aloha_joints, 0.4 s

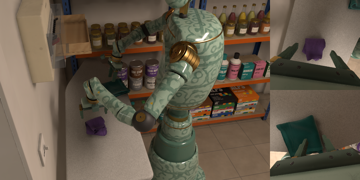R joints 47 45 -67 115 77 -95 63, 416 -172 938, 23 13 -96, 48 -88 -1, 50. L joints 43 46 -47 104 98 -103 6, 457 225 978, 10 -25 -96, -93 -37 0, 110. Torso joints 431. Base. Camera 203 1281 1893, 4 -81 -58, -100 -5 1
[0.758, 0.801, -0.817, 1.808, 1.706, -1.794, 0.107, 1.00, 0.822, 0.789, -1.171, 2.008, 1.342, -1.651, 1.105, 0.45, 0.431, 0.000, 0.000, 0.000]

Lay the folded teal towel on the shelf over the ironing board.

[0.758, 0.801, -0.817, 1.808, 1.706, -1.794, 0.108, 1.00, 0.820, 0.788, -1.174, 2.012, 1.337, -1.654, 1.112, 0.45, 0.431, 0.000, 0.000, 0.000]
